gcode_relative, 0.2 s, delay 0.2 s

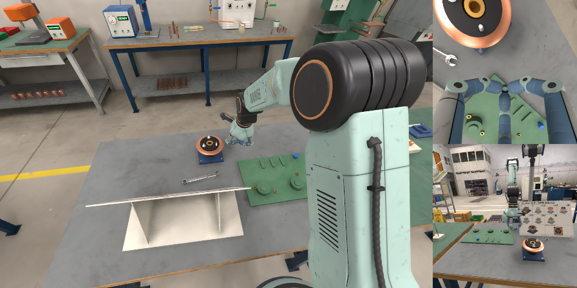R 565 2 991, 27 -1 -96, 26 -96 8, 10, tips 0 -13 133, 11 7 132, -12 6 132. Base. Camera 49 195 1551, 67 -13 -73, -18 -98 0

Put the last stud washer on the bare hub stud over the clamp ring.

G91 G1 X16.9 Y32.4 Z-8.6 A0.0 B6.6 C4.6 S0.0
M100 (base) 0.3 0.0 0.0
